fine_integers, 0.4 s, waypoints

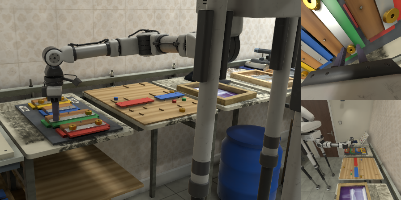R 693 348 49, 0 0 -100, -92 39 0, 33. Base. Camera -467 753 478, 78 -56 -29, -58 -82 3
69283,34838,4855,17279,-26228,18,3279,0,0,0

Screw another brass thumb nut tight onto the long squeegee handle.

69250,34876,4826,16270,-26878,8,0,3,-2,0
